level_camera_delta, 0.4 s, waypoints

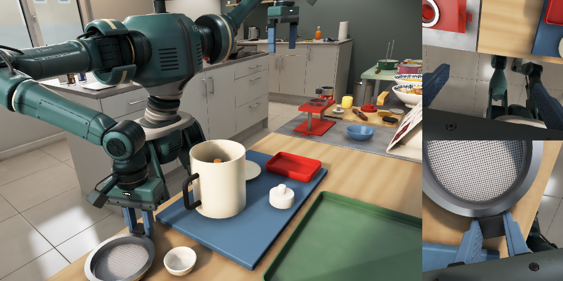R -172 404 483, -1 100 0, -96 -1 28, 27. L 226 97 969, 0 100 0, -70 0 -72, 110. Base. Camera 424, -2 39 92, 100 6 0

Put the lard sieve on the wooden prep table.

R500484500500500500511 L500500500 B500499500
